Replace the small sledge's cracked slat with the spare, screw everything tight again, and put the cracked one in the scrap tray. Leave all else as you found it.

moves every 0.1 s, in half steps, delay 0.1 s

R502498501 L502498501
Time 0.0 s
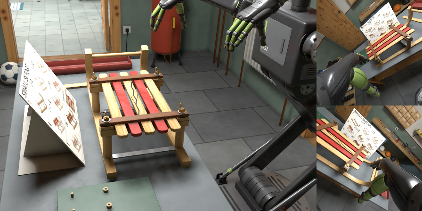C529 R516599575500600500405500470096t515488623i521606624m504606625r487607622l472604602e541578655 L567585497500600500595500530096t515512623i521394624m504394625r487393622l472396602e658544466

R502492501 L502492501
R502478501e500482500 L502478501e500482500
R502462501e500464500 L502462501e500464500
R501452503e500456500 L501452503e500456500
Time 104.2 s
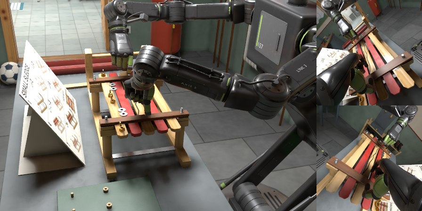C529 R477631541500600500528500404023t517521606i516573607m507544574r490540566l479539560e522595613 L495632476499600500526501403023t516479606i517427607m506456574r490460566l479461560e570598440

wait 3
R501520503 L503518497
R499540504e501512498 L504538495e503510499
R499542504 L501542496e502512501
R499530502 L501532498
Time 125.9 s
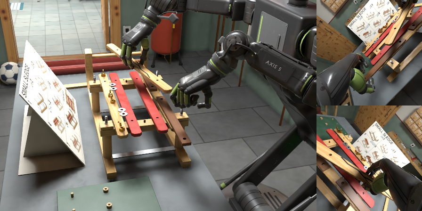C529 R486618538499600500420499439024t515526624i523565626m506565625r490543556l478541551e527586629 L529623466500600500600500507021t517478606i517428608m506456574r490460566l479460559e607590416

R500492607501464498500 L523496530500480500500
R500492607501462498500 L508498514500492500500
R498492606500462500500 L504498506501498498500
R498492606500462500500 L505498504501498498500
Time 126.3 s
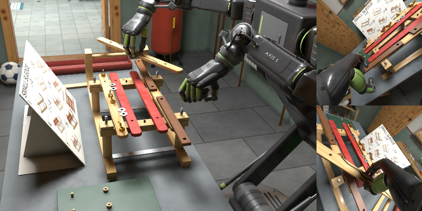C529 R486617561500600500441500420024t515526624i523565626m506565625r490543556l478541551e537589647 L533622471500600500598500520021t517478606i517428608m506456574r490460566l479460559e604589417

R501492605501462498500e542496548 L505498504500496500500
R501492605501462498500 L505498504
R501490605500462500500 L505498504500498500500
R501492605500462500500 L505498504500498500500
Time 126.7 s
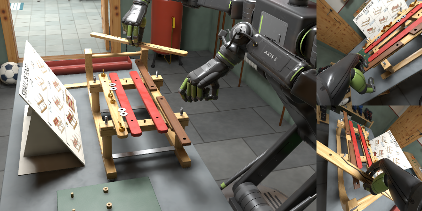C529 R485616585500600500465500406024t515526624i523565626m506565625r490543556l478541551e546589656 L534622472500600500597500522021t517478606i517428608m506456574r490460566l479460559e603589417

R501492605500464500500 L506498502500498500500
R500492603502464501500 L506498502500498500500
R501492599503464499500 L506498502500498500500
R500490594501464498500 L504498501500498500500
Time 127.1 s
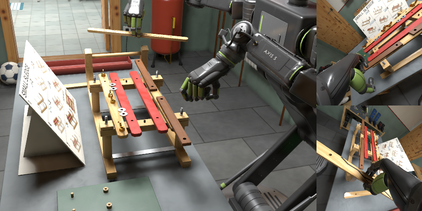C529 R484615608500600499492499400024t515526624i523565626m506565625r490543556l478541551e549589659 L534622473500600500597500524021t517478606i517428608m506456574r490460566l479460559e602589417

R501492582500468500500 L504498501500498500500
R502494567502474501500 L504498501500498500500
R502494552504480500500 L504498501500498500500
R501494537503486499500e486488491 L504498500
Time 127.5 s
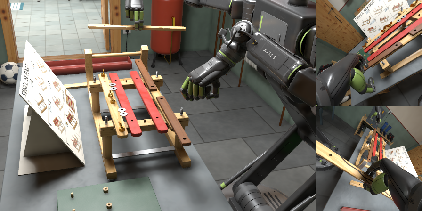C529 R484614626500600499514499401024t515526624i523565626m506565625r490543556l478541551e546588656 L535622474500600500597500525021t517478606i517428608m506456574r490460566l479460559e601589418

R502496518
R503496503502498501500
L504500500
Rt502527490i498485495l500501500
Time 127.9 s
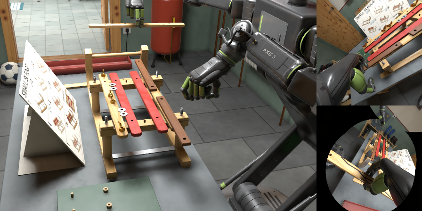C529 R483613630500600499519499402024t515526624i523565626m506565625r490543556l478541551e546586656 L535622474500600500597500526021t517478606i517428608m506456574r490460566l479460559e601589418

hold
hold
R501496496 L501498498
R502496494 L501498496
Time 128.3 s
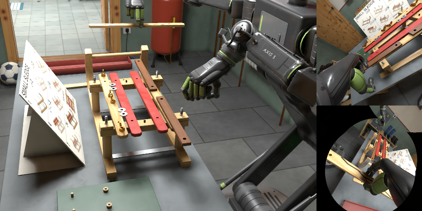C529 R483613630500600500519500402024t515526624i523565626m506565625r490543556l478542551e546586656 L535622474500600500597500526021t517478606i517428608m506456574r490460566l479460559e601589418

hold
hold
hold
B503499501
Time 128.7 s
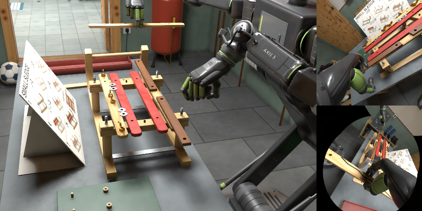C529 R483613629500600500519500402024t515526624i523565626m506565625r490543556l478542551e545586656 L535622474500600500597500526021t517478606i517428608m506456574r490460566l479460559e601589418

B512494506
B526487512
B538480518
B545477521
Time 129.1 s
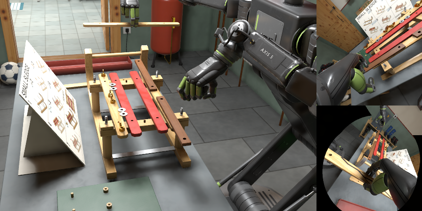C529 R475612627499600500521500402024t515526624i523565626m506565625r490543556l478542551e537586655 L530621473499600500596501528021t517478606i517428608m506456574r490460566l479460559e598589418

B546476522
B542478520
B533483516
B520490510
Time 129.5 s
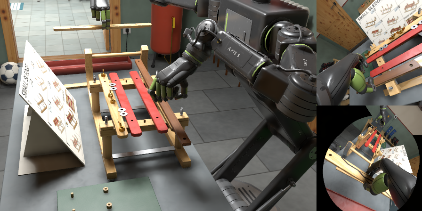C529 R443614622501600500528499404024t515526624i523565626m506565625r490543556l478542551e504586654 L509622472501600499594499535021t517478606i517428608m506456574r490460566l479460559e582589422

hold
hold
hold
hold
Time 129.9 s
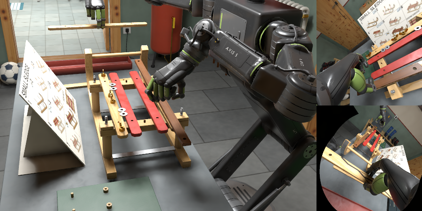C529 R444612621500600500529500404024t515526624i523565626m506565625r490543556l478542551e502586654 L510622471500600500594500535021t517478606i517428608m506456574r490460566l479460559e582589422

hold
hold
hold
L507498499
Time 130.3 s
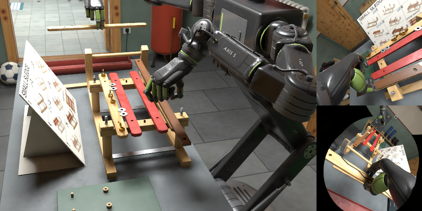C529 R442614621500600500529500404024t515526624i523565626m506565625r490543556l478542551e502586653 L509622471501600500594499535021t517478606i517428608m506456574r490460566l479460559e581589422

hold
hold
R499520497
R498546495
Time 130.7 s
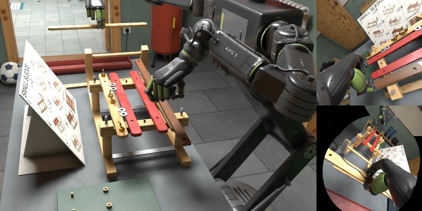C529 R443614621500600500529500404024t515526624i523565626m506565625r490543556l478542551e502586653 L510622471500600500594500535021t517478606i517428608m506456574r490460566l479460559e581589422

R497568492
R497582492
R497590492
R497594492500498500500
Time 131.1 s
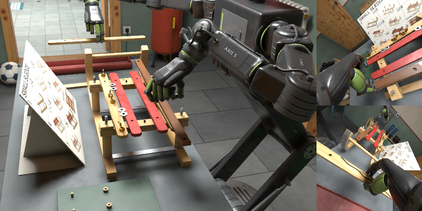C529 R441631619500600500529500404024t515526624i523565626m506565625r490543556l478542551e503592654 L509622471501600500594500535021t517478606i517428608m506456574r490460566l479460559e581589422

R497590492
R498582490e496522491
R499568493501500503500
R500556496
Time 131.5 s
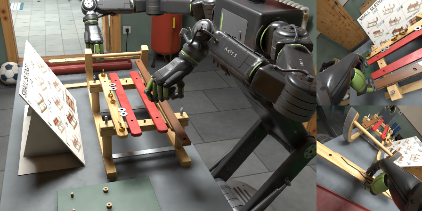C529 R440651617501600500530500404024t515526624i523565626m506565625r490543556l478542551e502598652 L509622471501600500594500535021t517478606i517428608m506456574r490460566l479460559e581589422

R502544496
R501536498
R501538498
R503542499
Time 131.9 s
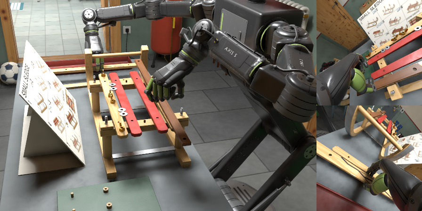C529 R440663617500600500529500404024t515526624i523565626m506565625r490543556l478542551e501603650 L509622471500600500594500535021t517478606i517428608m506456574r490460566l479460559e581589422

R503538499
R503528499
R503518499
R503510499
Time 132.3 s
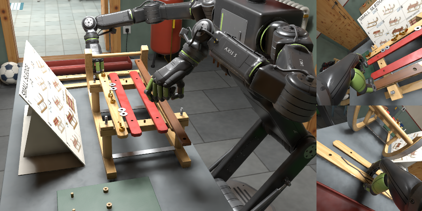C529 R440670617500600500529500404024t515526624i523565626m506565625r490543556l478542551e501606648 L509622471500600500594500535021t517478606i517428608m506456574r490460566l479460559e581589422

R503506499
R503506499
hold
hold
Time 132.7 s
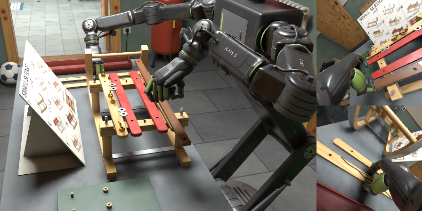C529 R440672617500600500529500404024t515526624i523565625m506565625r490543556l478542551e501607648 L509622471500600500594500535021t517478606i517428608m506456574r490460566l479460559e581589422

Rt501521494i499489496m500490496
Rt500507499i500496499m500497499
Rt500499500i500501500m500501500
Rt500497500i500503500m500503500
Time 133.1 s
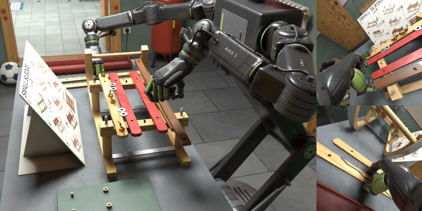C529 R440672617500600500529500404026t514525624i523565625m506566625r490543556l478542551e501607648 L509622471500600500594500535021t517478606i517428608m506456574r490460566l479460559e581589422

Rt500497499i500504500m500504500
hold
R503496499i500503501
R503480499i500503501
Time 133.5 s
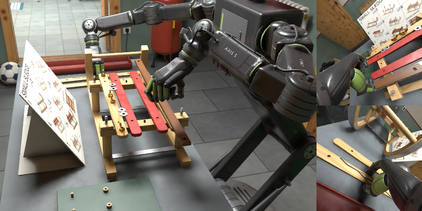C529 R440672617500600500530500404032t514522623i523568625m506570625r490543556l478542551e501607648 L509622471500600500594500535021t517478606i517428608m506456574r490460566l479460559e581589422

R499458497i500503500
R491444491500498500500t501501501r500499502l500500502
R482444482i500500499r500498506l501498505
R474452476r500499504l501497505
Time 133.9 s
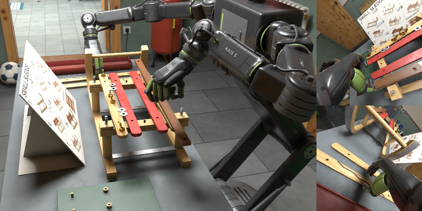C529 R438661615500600500530500405033t515522624i523571625m506570625r490542558l478541553e499604647 L509622471500600500594500535021t517478606i517428608m506456574r490460566l479460559e581589422

R469464473500498500500i501500500r500497504l501498505
R472476475r500498504l500500503
R480482481m501500500l500500502
R491488491l500500502
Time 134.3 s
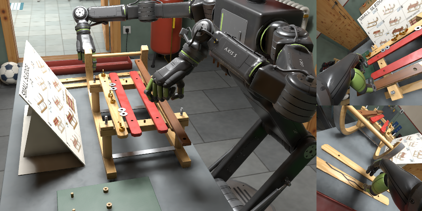C529 R432656610500600500531500405033t515523624i524571625m506570625r490539563l478539558e494602640 L509622471501600500594500535021t517478606i517428608m506456574r490460566l479460559e581589422

Rr500501502
Rl501500501
hold
hold
hold
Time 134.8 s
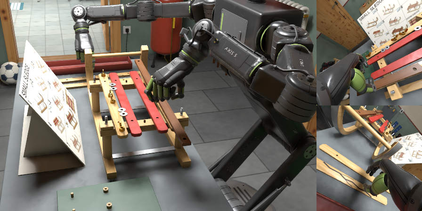C529 R431655610500600500531500405033t515523624i524571625m507570625r490540566l479539560e493601638 L509622471500600500594500535021t517478606i517428608m506456574r490460566l479460559e581589422

hold
R506506492500498500500t500498500i500502500m500503500
R511514483
R515520474e505506507
R517526470
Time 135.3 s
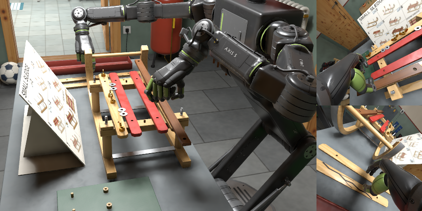C529 R432658607500600500532500405036t515521624i524573625m507573625r490540566l479539560e494603639 L509622471500600500594500535021t517478606i517428608m506456574r490460566l479460559e581589422

R516528472
R513530475
R509530482
R506530487
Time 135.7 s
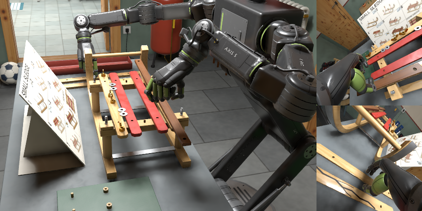C529 R435664602500600500532500405037t515521624i524573625m507573625r490540566l479539560e495605640 L509622471500600500594500535021t517478606i517428608m506456574r490460566l479460559e581589422

R504526491
R505522494
R504516496
R502510496
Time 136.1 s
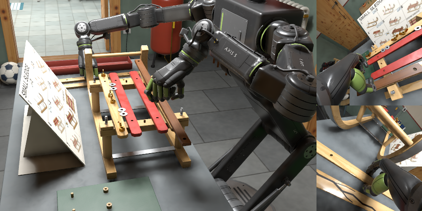C529 R436671600500600500532500405037t515521624i524573625m507573625r490540566l479539560e495609638 L509622471500600500594500535021t517478606i517428608m506456574r490460566l479460559e581589422

hold
hold
hold
Rt500505500i500496500m500496500
hold
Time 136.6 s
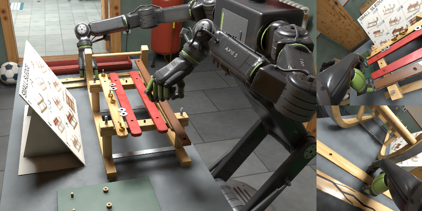C529 R435671600500600500532500405037t515520624i524573625m507573625r490540566l479539560e495609637 L509622471500600500594500535021t517478606i517428608m506456574r490460566l479460559e581589422

Ri500496500m500495500
Rt500506500i500496500m500495500
Ri500496500m500495500
Rt500501500i500495500m499500500
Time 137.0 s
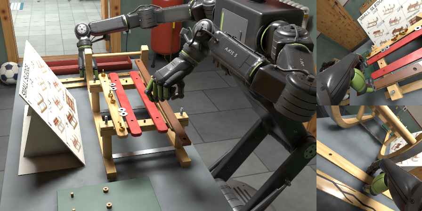C529 R435671600500600500532500405031t515521625i524568625m507568625r490540566l479539560e495609638 L509622471500600500594500535021t517478606i517428608m506456574r490460566l479460559e581589422

Ri500495500m500502500
Rt500504499i499500500m500499500
Rt500514497i499497498m500494498r500500499l500500499
Rt501524494i498493497m499489496r500500497l500500497
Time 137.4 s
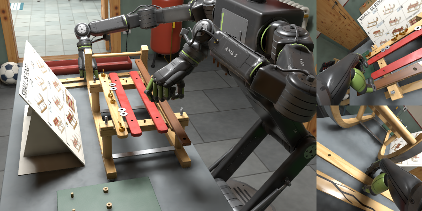C529 R435671600500600500532500405030t515521625i524564625m506567625r490540566l479539560e495609637 L509622471500600500594500535021t517478606i517428608m506456574r490460566l479460559e581589422

Rt502529491i498488496m499488495
Rt502527492r500500497l501500497
R505500498r500500497l501501498
R505498498l501501498
